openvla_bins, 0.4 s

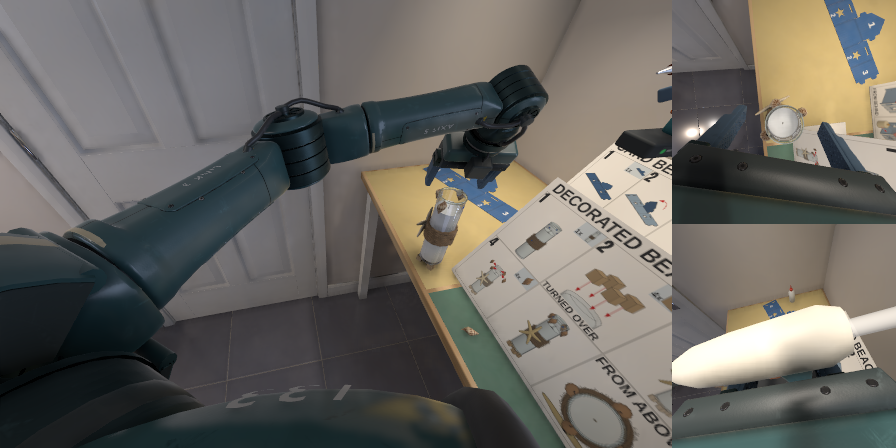R 556 -210 427, -12 -10 99, 98 -15 10, 55. L 245 -89 552, 4 38 93, 99 7 -7, 95. Base. Camera 567, 0 -73 -69

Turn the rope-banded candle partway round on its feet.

128 128 128 128 128 128 122 130 136 137 130 128 128 209 128 128 128
